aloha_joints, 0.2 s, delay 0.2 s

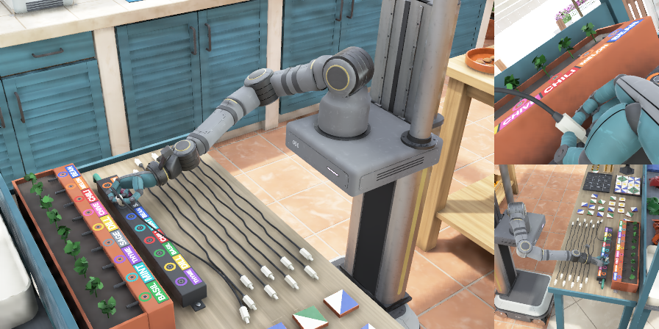R joints 70 111 76 88 -19 -16 -4, 667 -72 50, 69 68 -24, 69 -72 -7, 3, tips 15 26 91, 16 45 91, 6 38 53. Torso joints 575. Base. Camera 954 982 841, -44 -72 -54, -85 52 0
[1.215, 1.942, 1.335, 1.528, -0.329, -0.278, -0.069, 0.04, 0.015, 0.026, 0.091, 0.016, 0.045, 0.091, 0.006, 0.038, 0.053, 0.575, 0.000, 0.000, 0.000]

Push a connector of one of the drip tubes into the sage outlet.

[1.215, 1.942, 1.333, 1.526, -0.334, -0.278, -0.063, 0.00, 0.017, 0.041, 0.083, 0.019, 0.030, 0.080, 0.006, 0.037, 0.054, 0.575, 0.000, 0.000, 0.000]
